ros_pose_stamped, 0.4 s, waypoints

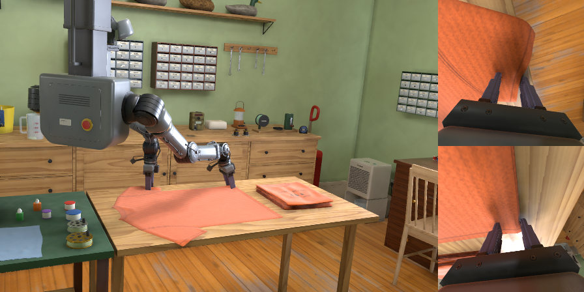R 696 -441 18, 22 -26 -94, 75 66 0, 41. L 471 -65 14, 0 0 -100, 98 21 0, 42. Base. Camera -1517 -968 692, 94 26 -20, 28 -96 7
right_pose: {position: {x: 0.6958, y: -0.4405, z: 0.0178}, orientation: {x: 0.404, y: 0.898, z: -0.073, w: 0.158}}
right_gripper: {position: 0.0411}
left_pose: {position: {x: 0.4715, y: -0.0646, z: 0.0141}, orientation: {x: -0.630, y: -0.776, z: 0.003, w: 0.000}}
left_gripper: {position: 0.0416}
base: {forward: 0.0000, left: 0.0000, turn_left: 0.000}

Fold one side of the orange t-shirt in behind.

right_pose: {position: {x: 0.6911, y: -0.4439, z: 0.0124}, orientation: {x: 0.406, y: 0.897, z: -0.071, w: 0.158}}
right_gripper: {position: 0.0311}
left_pose: {position: {x: 0.4655, y: -0.0650, z: 0.0110}, orientation: {x: -0.631, y: -0.776, z: 0.001, w: 0.000}}
left_gripper: {position: 0.0315}
base: {forward: -0.0002, left: 0.0000, turn_left: 0.001}
